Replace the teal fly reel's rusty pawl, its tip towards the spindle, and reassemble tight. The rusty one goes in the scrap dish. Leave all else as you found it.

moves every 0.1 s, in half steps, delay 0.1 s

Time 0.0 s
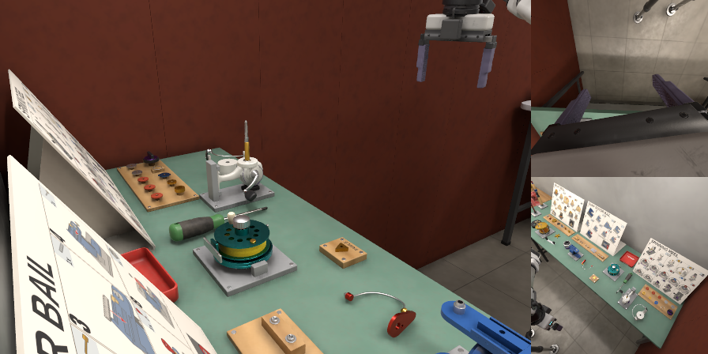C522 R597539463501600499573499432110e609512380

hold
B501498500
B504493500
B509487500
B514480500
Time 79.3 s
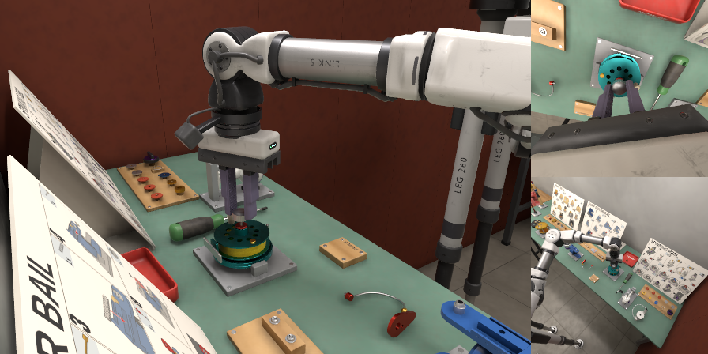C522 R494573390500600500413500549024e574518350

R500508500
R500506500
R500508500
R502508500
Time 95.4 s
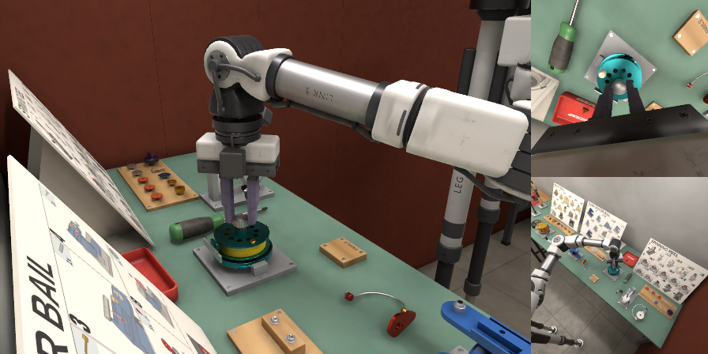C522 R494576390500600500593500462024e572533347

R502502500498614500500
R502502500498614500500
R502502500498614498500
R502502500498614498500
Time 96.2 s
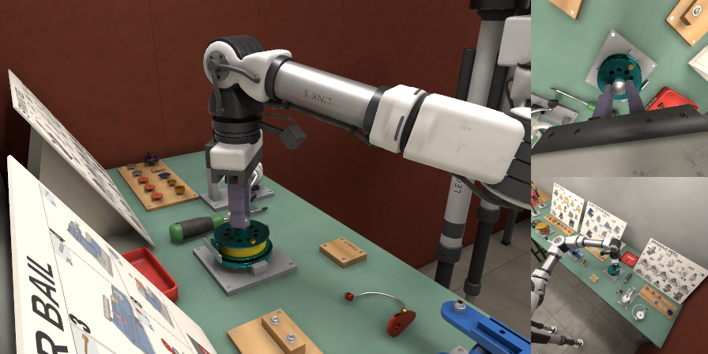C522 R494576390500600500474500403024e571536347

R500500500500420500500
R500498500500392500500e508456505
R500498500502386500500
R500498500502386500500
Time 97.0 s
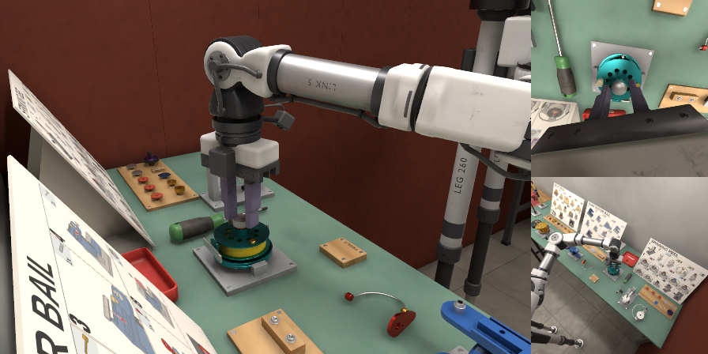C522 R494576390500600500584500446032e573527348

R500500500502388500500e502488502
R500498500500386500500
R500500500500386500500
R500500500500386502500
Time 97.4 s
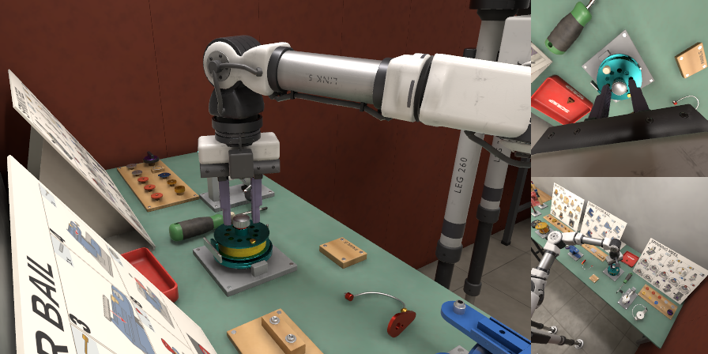C522 R494576390500600500597500525032e574523348

R500500500502388502500
R500500500502388500500e504486504
R500500500502386500500
R500500500500386500500e498508498
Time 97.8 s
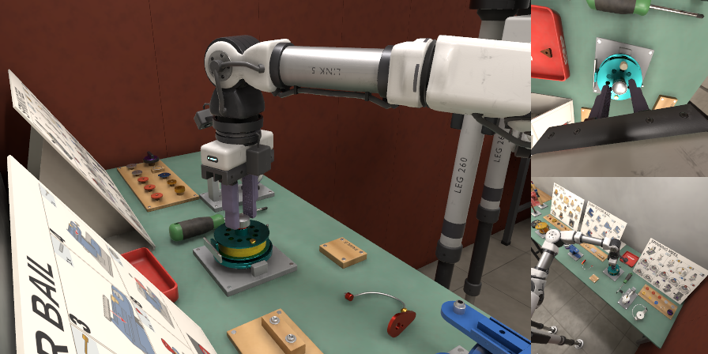C522 R494576390500600500548500588032e575519349

R500498500500386500500
R500500502502386500500e500500500
R500500500500386500500e498508498
R500500500500388500500
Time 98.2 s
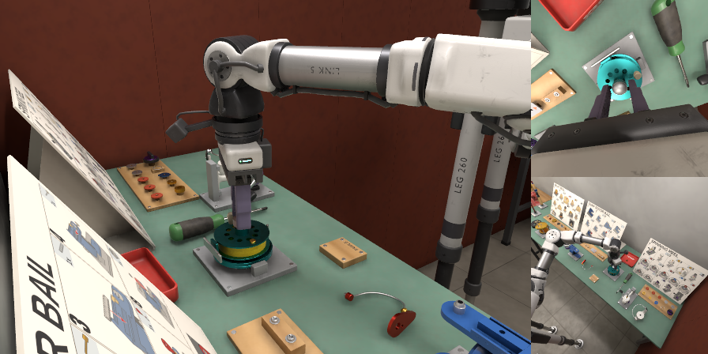C522 R494576390500600500468500595032e575519349

R500502500502388500500e502492502
R500500500500386502500e502502498
R500500500500386500500
R500500500502386500500e498504500
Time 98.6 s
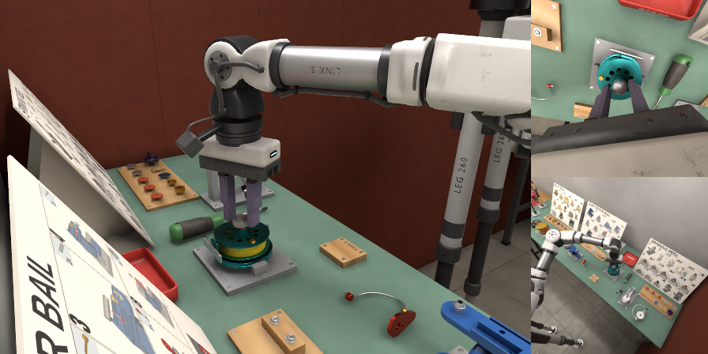C522 R494576390500600500409500542032e575519349

R500498500502386500500e498506498
R500500500500386500500
R500500500500394500484
R500500500500424500500
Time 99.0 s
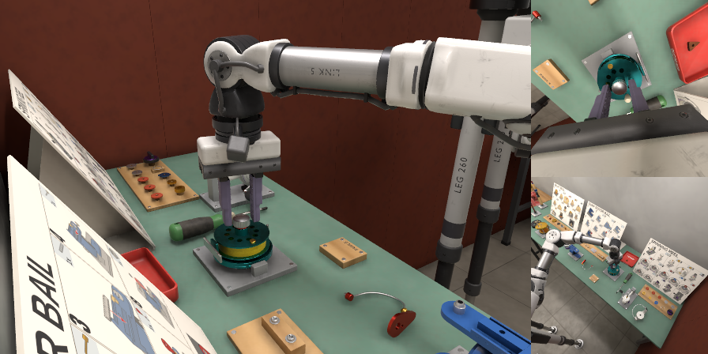C522 R494576390500600500408500462032e574519349

R500500500500456500500
R500500500500482500500
hold
hold
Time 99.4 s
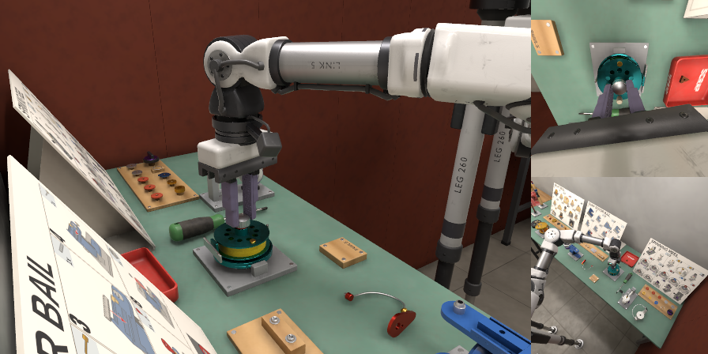C522 R494576390500600500429500430024e575516350

hold
R500500500500500500490
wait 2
R500500500500546500500
R500502500500590500500
R500502500500612500500e495534490
R500502500500612500500
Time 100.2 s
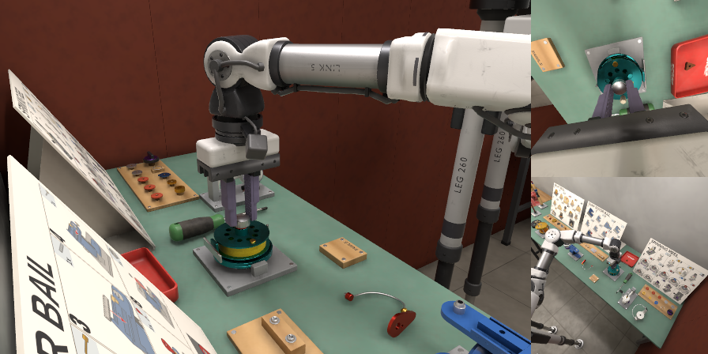C522 R494576390500600500411500455024e575518350

R500502500498614500500
R500502500498614500500
R500502500498614500500
R500502500500614500500
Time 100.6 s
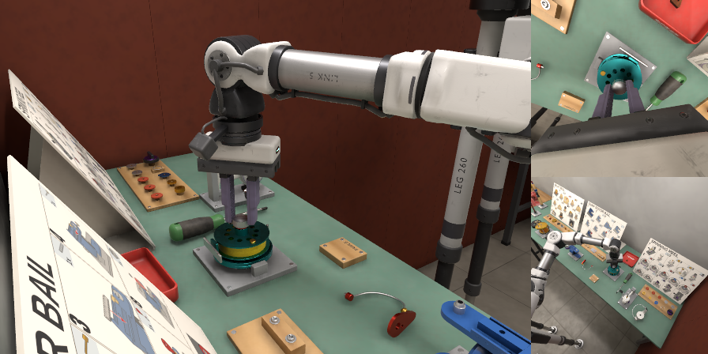C522 R494576390500600500406500534024e574524348

R500502500500614498500
R500502500498612498500e494526495
R500502500498612500500
R500502500500614500500
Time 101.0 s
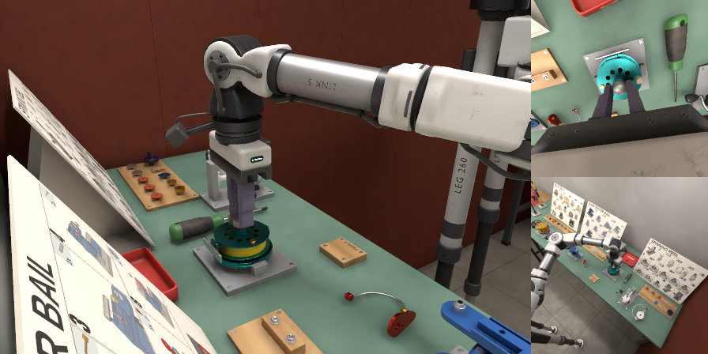C522 R494576390500600500461500592024e573528347

R500502500500614500500
R500502500498614500500
R500502500498614500500
R500502500498614500500
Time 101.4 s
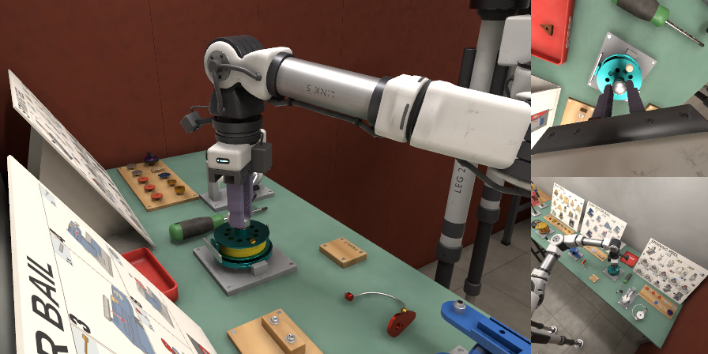C522 R494576390500600500541500591024e572532347

R500502500498614500500e502496500
R500502500498614500500
R500502500498612500500
R500502500498612500500
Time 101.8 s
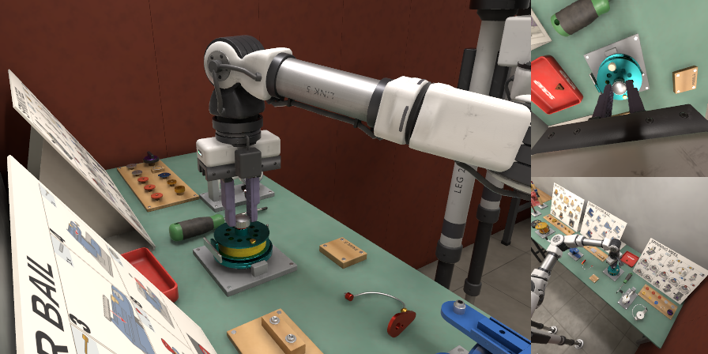C522 R494576390500600500595500532024e572533347

R500502500500614500500
R500502500500614500500e504486500
R500502500498614500500
R502502500498614500500
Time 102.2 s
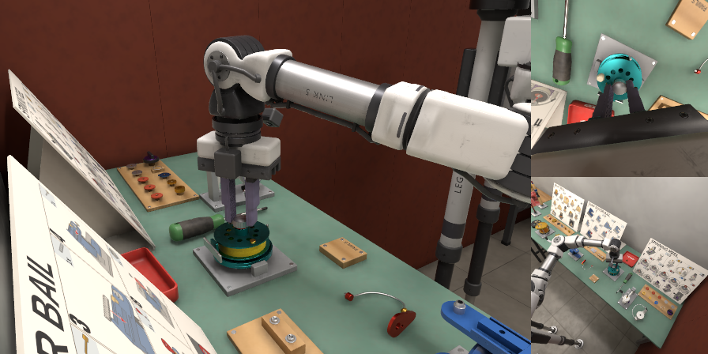C522 R494576390500600500588500453024e572533347

R502502500498614500500
R502502500498614498500
R502502500498614498500
R502502500498608498510
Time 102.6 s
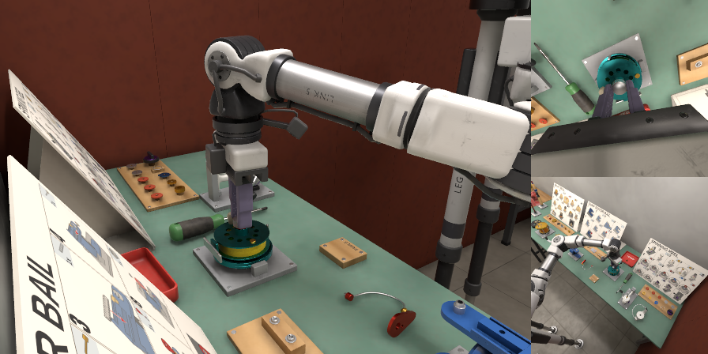C522 R494576390500600500526500403024e571534347

R502502500498578500508
R502502498498536500500
R500500500500474500500
R500500500500422500500
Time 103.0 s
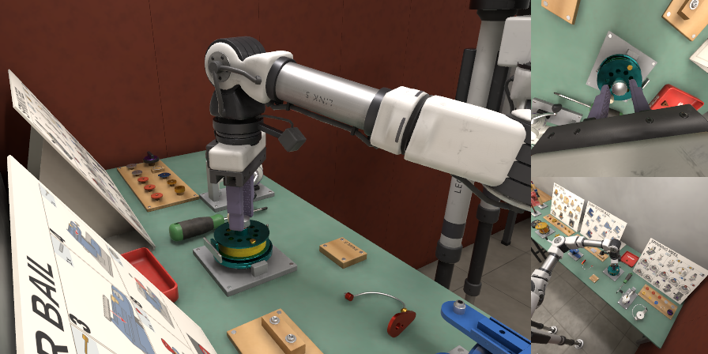C522 R494576390500600500471500404034e571536346

R500500500500396500500
R500498500502392500500
R498498500502390500500
R500500500502390500500
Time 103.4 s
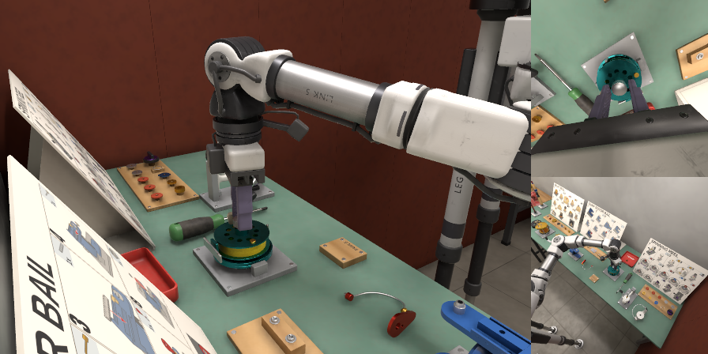C522 R494576390500600500535500406032e572534347

R500500500500392500500
R500500500500392500500
R500500500502392500500
R500500500502390500500
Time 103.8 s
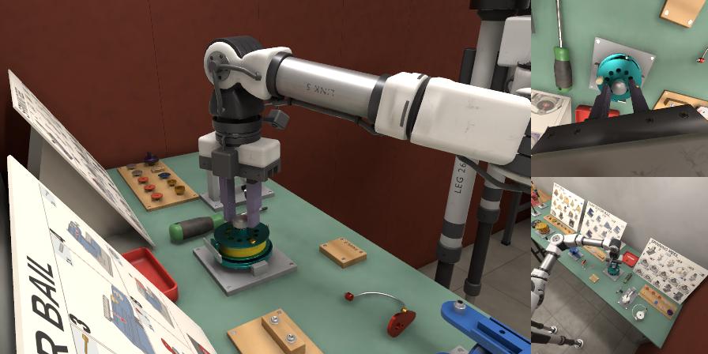C522 R494576390500600500591500458032e572530347

R500500500500390500500
R500500500500392500500
R500500500500392500500
R500498500502392502500
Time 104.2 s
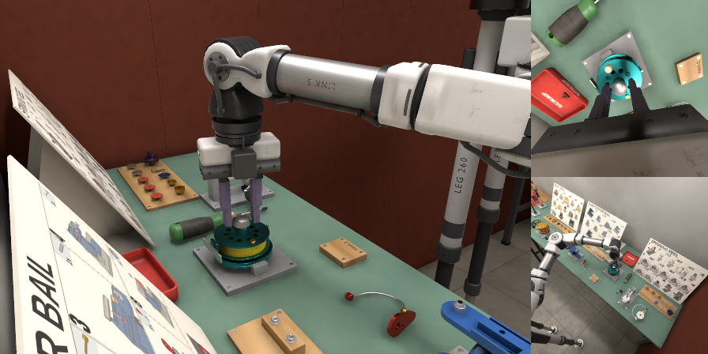C522 R494576390501600500590500544032e573525348

R500498500502392502500
R500500500500392500500
R500500500500390500500
R500500500502390500500
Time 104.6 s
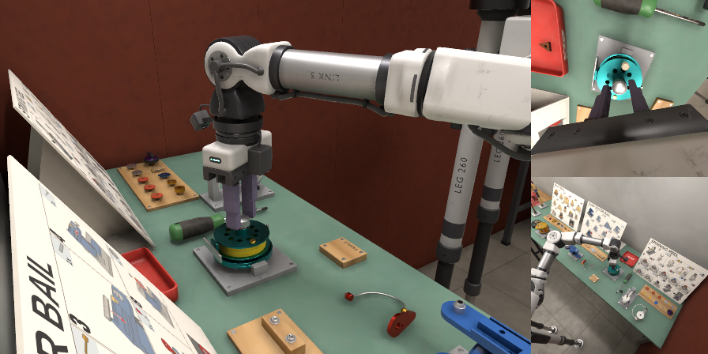C522 R494576390500600500541500591032e574522349

R500500500502392502500e502496500
R500500500500392500500e498508498
R500500500500392500500
R500500500500392500500e500500500
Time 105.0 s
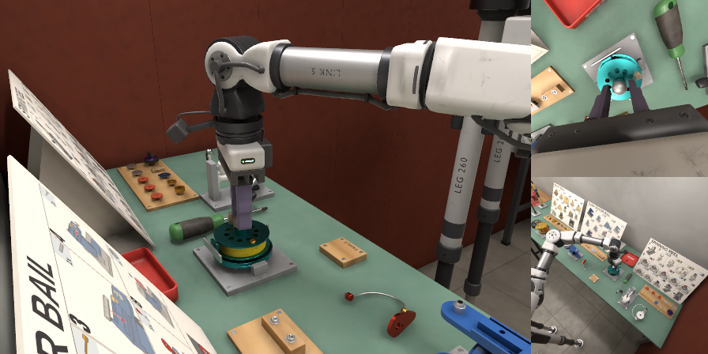C522 R494576390500600500465500593032e574520349

R500500500502392500500e500506498
R500502500502390500500
R500500500500390500500e500500500
R500498500500396500484e498508498
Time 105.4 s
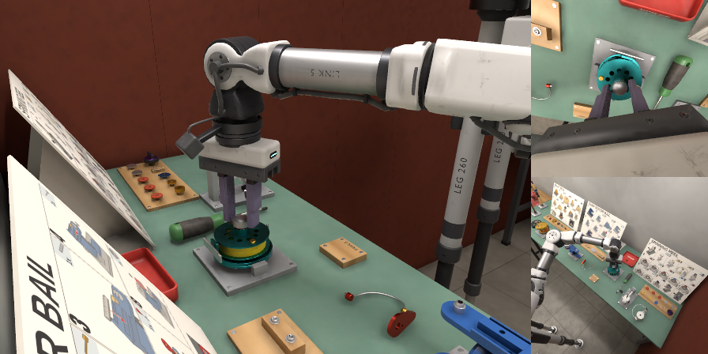C522 R494576390500600500409500541032e575519349

R500500500500426500500
R500500500500458500500
R500500502500482500500
hold
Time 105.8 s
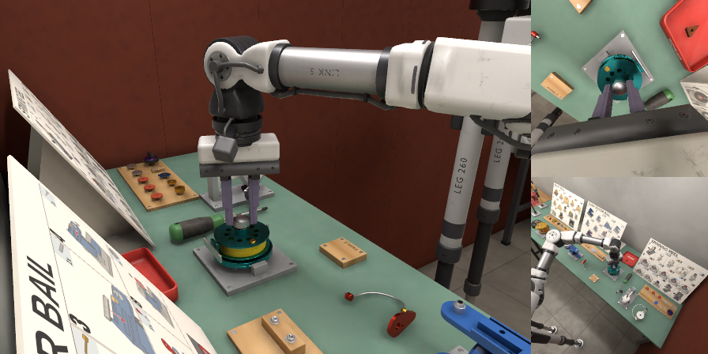C522 R494576390500600500401500487024e574519349

hold
hold
hold
R500500502500544500500
R500500502500588500500
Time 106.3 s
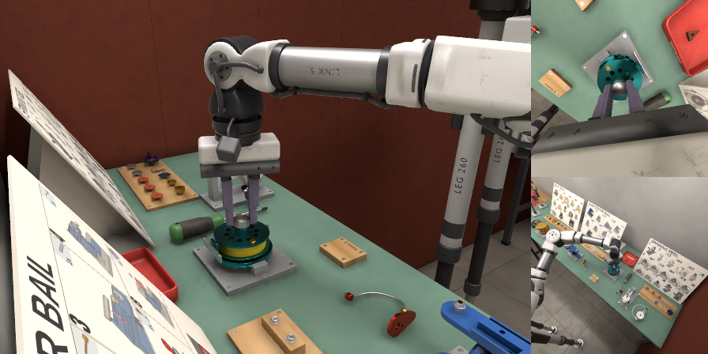C522 R494576390500600500400500495024e574520349

R500500502500610500500
R500500502500612500500
R500500500500612500500
R502500500500610500500
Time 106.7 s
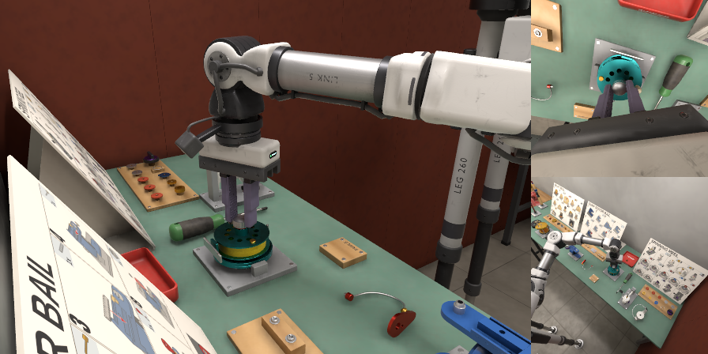C522 R494576390500600500419500559024e574523348

R502500500498610500500e492528495
R502500500498610500500
R502500500500610498500
R502500500498610498500
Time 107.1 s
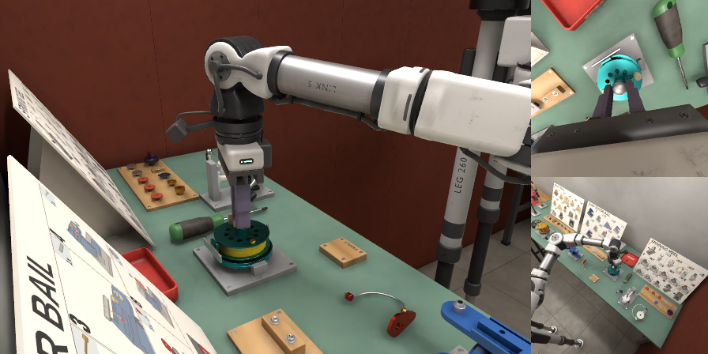C522 R494576390499600500485500599024e573528347

R502500500498610500500
R502500500498610500500
R502500498498610498500
R502502498498608498500
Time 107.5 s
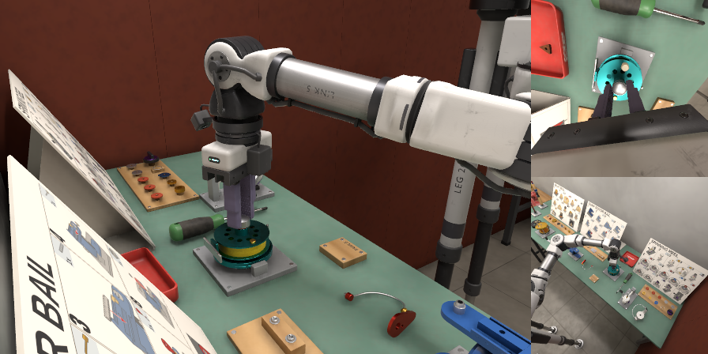C522 R494576390500600500568500573024e572532347

R502500498498608500500
R502500498500610500500e502492500
R502500498498610500500
R500502498498608500500
